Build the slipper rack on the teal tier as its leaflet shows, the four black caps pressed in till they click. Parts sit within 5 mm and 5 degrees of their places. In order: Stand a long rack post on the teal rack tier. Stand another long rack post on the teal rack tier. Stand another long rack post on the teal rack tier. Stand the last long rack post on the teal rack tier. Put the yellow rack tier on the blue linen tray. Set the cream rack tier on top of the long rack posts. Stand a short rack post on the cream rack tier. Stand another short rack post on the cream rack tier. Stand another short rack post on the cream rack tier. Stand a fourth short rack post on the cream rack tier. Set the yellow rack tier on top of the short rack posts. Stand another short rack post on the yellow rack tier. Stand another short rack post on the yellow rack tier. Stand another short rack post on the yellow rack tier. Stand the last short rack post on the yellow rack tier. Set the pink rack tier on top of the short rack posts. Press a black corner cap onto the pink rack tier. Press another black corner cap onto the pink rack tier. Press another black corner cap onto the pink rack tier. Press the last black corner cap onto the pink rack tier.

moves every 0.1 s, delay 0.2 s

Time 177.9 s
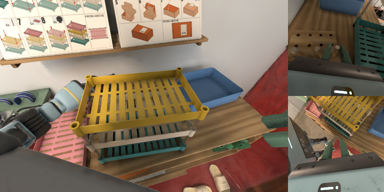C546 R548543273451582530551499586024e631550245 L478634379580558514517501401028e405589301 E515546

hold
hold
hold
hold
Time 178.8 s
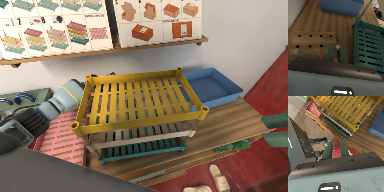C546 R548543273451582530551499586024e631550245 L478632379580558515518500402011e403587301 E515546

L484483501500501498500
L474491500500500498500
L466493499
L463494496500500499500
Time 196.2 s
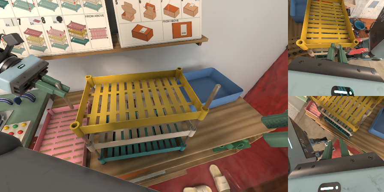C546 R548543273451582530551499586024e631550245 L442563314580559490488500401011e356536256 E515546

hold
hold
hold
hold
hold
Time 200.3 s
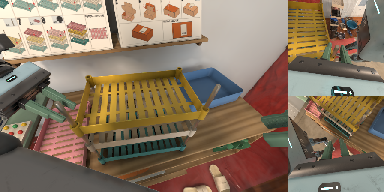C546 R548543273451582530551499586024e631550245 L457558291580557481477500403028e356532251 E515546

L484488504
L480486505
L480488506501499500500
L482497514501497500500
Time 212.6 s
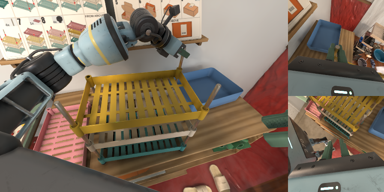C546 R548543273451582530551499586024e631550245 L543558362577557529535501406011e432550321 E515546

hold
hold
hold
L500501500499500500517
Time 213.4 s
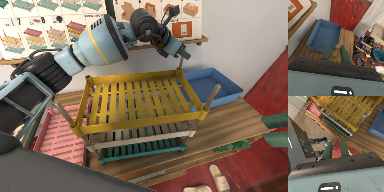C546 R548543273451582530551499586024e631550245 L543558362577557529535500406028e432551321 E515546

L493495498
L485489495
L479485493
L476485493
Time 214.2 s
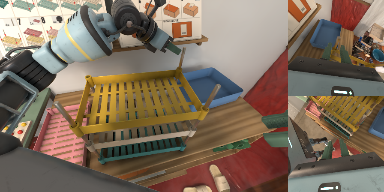C546 R548543273451582530551499586024e631550245 L529551359577556530537499407028e421549320 E515546

L444510502500495498500e450509478
L444511504500495498500e452508475
L445512505501495498500e455507472
L446511506502495498500e457505469
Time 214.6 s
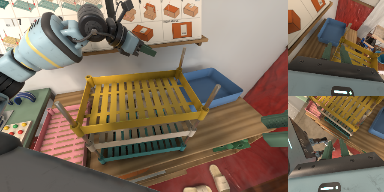C546 R548543273451582530551499586024e632550245 L506554359576554537544499410028e400551312 E515546

L445512507501495498500e460503467
L445513507501495498500e462501465
L446514507501495498500
L447516508501495498500
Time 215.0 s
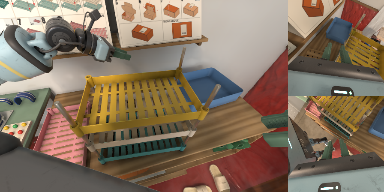C546 R548543273451582530551499586024e631550245 L482559362575550543550500414028e381553299 E515546

L449518507501495499500
L452522505500495500500
L458526503500495500500
L464529501500496500500
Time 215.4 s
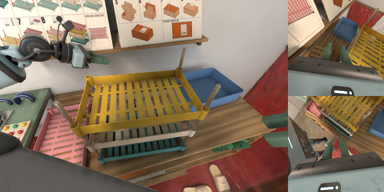C546 R548543273451582530551499586024e631550245 L459566364572548550557500418028e368552284 E515546

L471532500499497501500
L476534500499497502500
L481538501499498502500
L484541502499498502500
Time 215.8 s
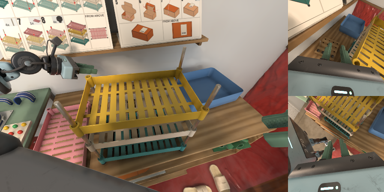C546 R548543273451582530551499586024e631550245 L445579365569549553561500421028e362550274 E515546

L489543507499498501500
L494544513499498501500
L500542519499498500500
L504537524500498499500e514521520
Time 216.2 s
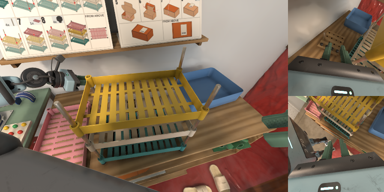C546 R548543273451582530551499586024e631550245 L439596367567551555564500423028e362552273 E515546

L508532528501498499500
L510527531502498499500
L512528534502498498500
L514527537503499497500
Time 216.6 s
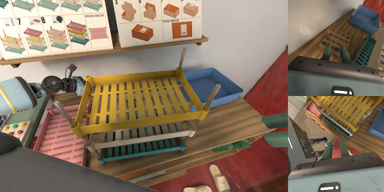C546 R548543273451582530551499586024e631550245 L441611378566550557565499424028e368561281 E515546

L517526540503499497500
L519524541502498498500
L518519533502499499500
L515513522501499499500
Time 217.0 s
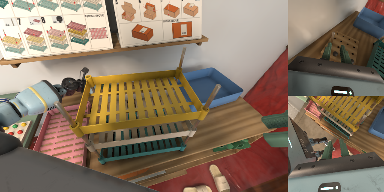C546 R548543273451582530551499586024e631550245 L448623394567544559566499425028e381576291 E515546

L508506511
L503501504
hold
hold
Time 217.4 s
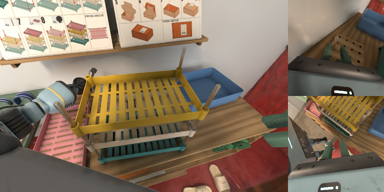C546 R548543273451582530551499586024e631550245 L453628403567543560567499426028e394584298 E515546

L506503506501500500500
L512506512
L518509515
L518510517
L516510515
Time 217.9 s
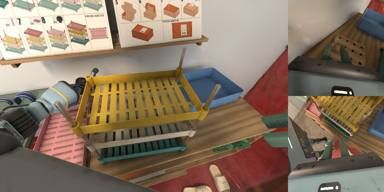C546 R548543273451582530551499586024e631550245 L455629405567542561567500426028e399585300 E515546

L512507512
L507504507
hold
hold
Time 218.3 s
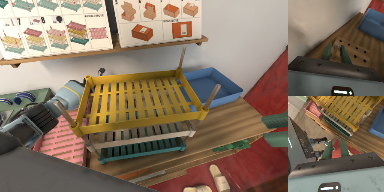C546 R548543273451582530551499586024e631550245 L462633411567542561567500426028e412587305 E515546

L499501500500500500472
L500501500
hold
hold
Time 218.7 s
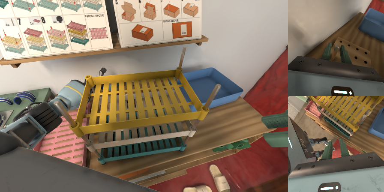C546 R548543273451582530551499586024e631550245 L463633412567542561567500426024e414586306 E515546

hold
hold
L500492500
L499483500
L499475501
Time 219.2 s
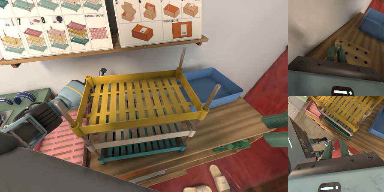C546 R548543273451582530551499586024e631550245 L463633412567542561567500426010e414587306 E515546

L499472499
L496474492501501499500
L490480482502502498500
L483484469503503497500
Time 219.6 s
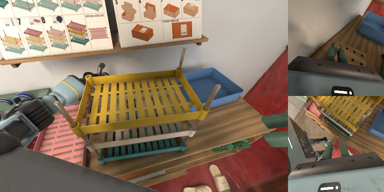C546 R548543273451582530551499586024e631550245 L463624412567542561567500426010e407582306 E515546

L477483461504503496500
L475483456504504495500
L476482455503505495500
L478481459503504496500
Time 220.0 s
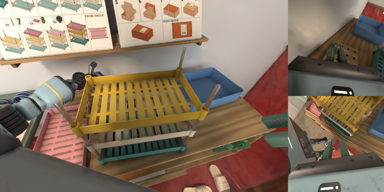C546 R548543273451582530551499586024e631550245 L456616400570538561565501424010e390580297 E515546

L479478463503504497500
L481475466502504497500
L484472468501503498500
L486469471500503499500
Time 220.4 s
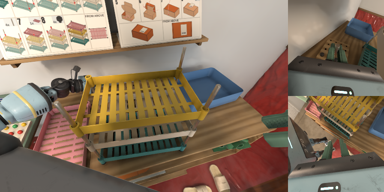C546 R548543273451582530551499586024e631550245 L446608382575531558561501421010e373576281 E515546

L487465474500503500500
L488461476499502501500
L490458477498502503500
L492458480498502504500
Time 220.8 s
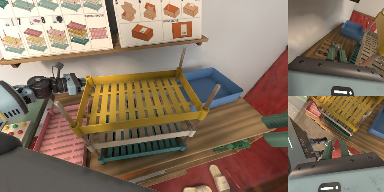C546 R548543273451582530551499586024e631550245 L439594369578529555557500418010e363564271 E515546

L494461483497502504500e495450487
L496468487497501504500e498463489
L497478491498500503500
L499491495
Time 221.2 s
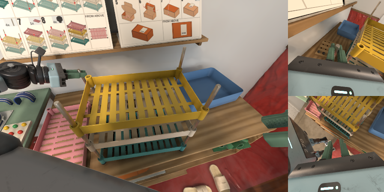C546 R548543273451582530551499586024e631550245 L436577361578535552555500417010e358541265 E515546

hold
hold
L500500501
hold
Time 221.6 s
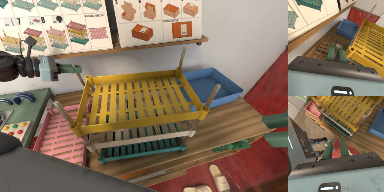C546 R548543273451582530551499586024e631550245 L435571358577539551555500417010e358534263 E515546

hold
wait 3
L500492497499500501500
L501483493498500503500
L503476491498500503500
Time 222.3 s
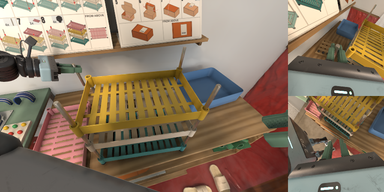C546 R548543273451582530551499586024e631550245 L435571358577538551555500417010e358534263 E515546

L506473490498500503500
L509472491
L512474491
L515477492500500499500
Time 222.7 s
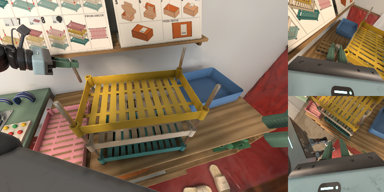C546 R548543273451582530551499586024e631550245 L436561354575543550556500417010e359524260 E515546

L517480494
L518484495501499499500
L518488495
L515495496500500499500
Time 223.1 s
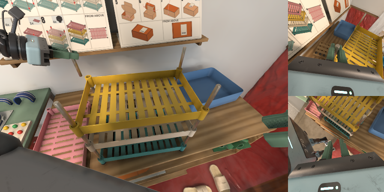C546 R548543273451582530551499586024e631550245 L442552351575543550556500417010e362516259 E515546

L510502498
L505505499
L501505500
hold
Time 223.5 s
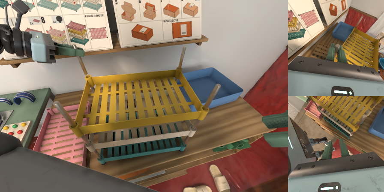C546 R548543273451582530551499586024e631550245 L449549349575543551556500417010e364512260 E515546

hold
hold
L501504499
L501508499
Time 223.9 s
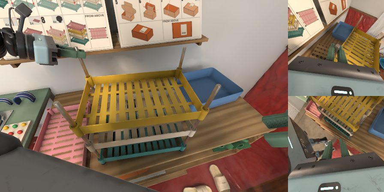C546 R548543273451582530551499586024e631550245 L449550349575542551556500417010e364512260 E515546

L500510500
L500509500
L500509500
L500508500
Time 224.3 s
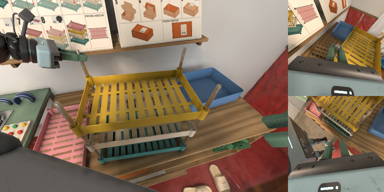C546 R548543273451582530551499586024e631550245 L449553349575542551556500417010e363513261 E515546

L500506500
L500504500
hold
hold
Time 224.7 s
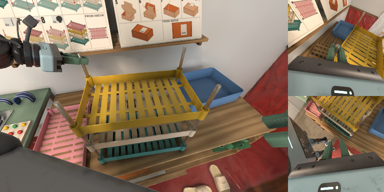C546 R548543273451582530551499586024e631550245 L449557349575542551556500417010e363515262 E515546

hold
hold
L500500500500500500518
hold
hold
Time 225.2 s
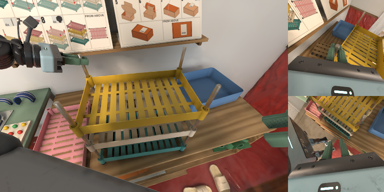C546 R548543273451582530551499586024e631550245 L449557349575542551556500417010e363516262 E515546

hold
hold
L496498497
L489494492501500500500
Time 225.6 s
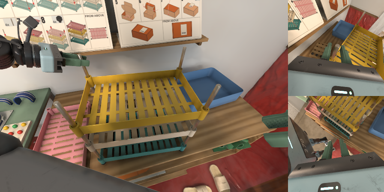C546 R548543273451582530551499586024e631550245 L449557349575542551556500417028e363516262 E515546

L483490488
L481489486
L483492488499501501500
L486497491499503502500
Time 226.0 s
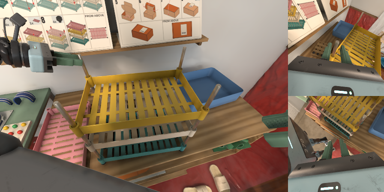C546 R548543273451582530551499586024e631550245 L444554345575542551556500417028e361516256 E515546

L488501495499505502500
L489504497499506502500
L492504498499504501500
hold
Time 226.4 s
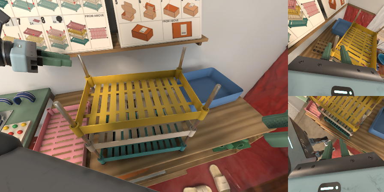C546 R548543273451582530551499586024e631550245 L438553342577544547552501415028e359517250 E515546

hold
hold
B496502500
B485507499
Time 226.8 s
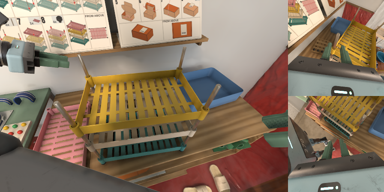C546 R548543273451582530551499586024e631550245 L437553342577545545550500413028e359519249 E515546

B471513498
B458518498
B450522498
B449523498
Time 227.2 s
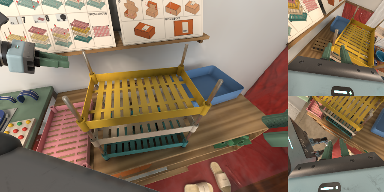C546 R548543272451582530551500586024e632550246 L436554341577545545550500413028e359518250 E515546

B452522497
B460518498
B472513498
B487506499
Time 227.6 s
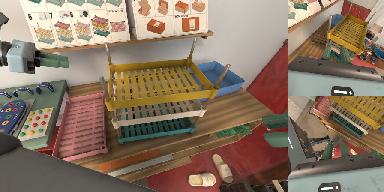C546 R548543273451582530551499586024e633550248 L437553342578544545550500413028e361519252 E515546

hold
hold
hold
L499500499
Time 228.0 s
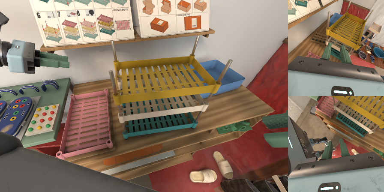C546 R548543273451582530552499586024e632550246 L437553342578544545550500413028e359519250 E515546

hold
hold
hold
hold
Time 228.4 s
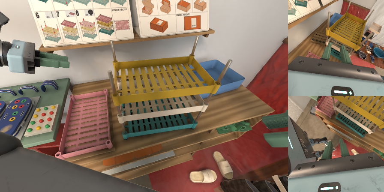C546 R548543273451582530551499586024e632550245 L437553342577544545550500413028e359519250 E515546

hold
L499510498500503499500
L500523498500508499500
L501535498500513499500
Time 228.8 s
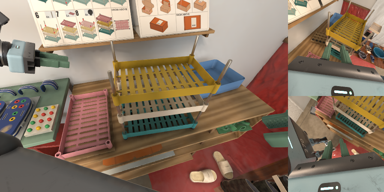C546 R548543273451582530551499586024e631550245 L437554342578544545550500413028e359519250 E515546

L501544498500516500496
L502547499500518501500
L504546500500519503500
L506543501499519504500
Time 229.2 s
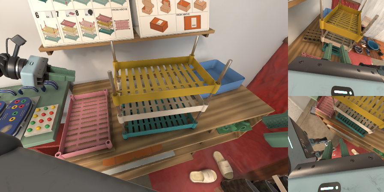C546 R548543273451582530551499586024e631550245 L437570340586543528531500405024e357530256 E515546

L506540503499518505500
L507537504499518507500
L507534505500518508500
L507532505501517508500
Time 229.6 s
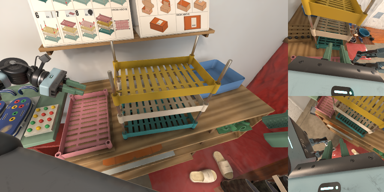C546 R548543273451582530551499586024e631550245 L439588341587549503503500400024e360549268 E515546

L506531505501517508500
L506529505501518508500
L506528505502517508500
L505527505503517508500
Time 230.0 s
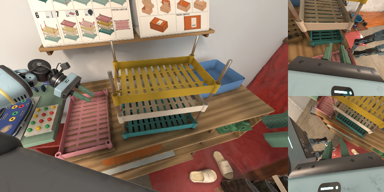C546 R548543273451582530551499586024e631550245 L442602343579558481477500403024e369565281 E515546

L504525504503517508500
L504523505504518507500
L504522505504518507500
L503520505505517507500
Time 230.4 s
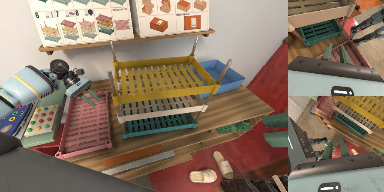C546 R548543273451582530551499586024e631550245 L444613346565568465452500412024e380573292 E515546

L502518505505517506500
L502517506505518506500
L502515506505518505500
L502514506505518505500
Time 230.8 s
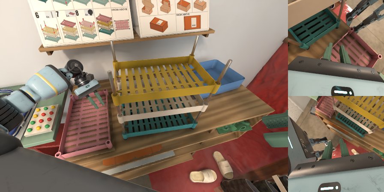C546 R548543273451582530551499586024e631550245 L445621348548575455431500428024e390575300 E515546

L501514506505518504500
L501513507506518503500
L500512506506517503500
L501512506505516503500
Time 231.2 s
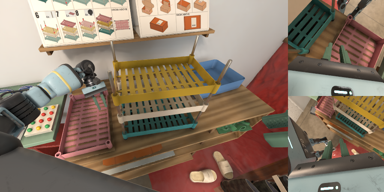C546 R548543273451582530551499586024e631550245 L446628351530581450414500449024e400575306 E515546

L501512506504514502500
L501512505503511501500
L500513503503508501500
L500508501502504501500
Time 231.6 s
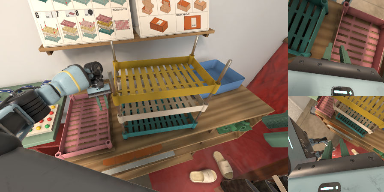C546 R548543273451582530551499586024e631550245 L446633353516586451405500470024e407575310 E515546

L500503500
L500500500
hold
L500501500
L500508500
L501516500
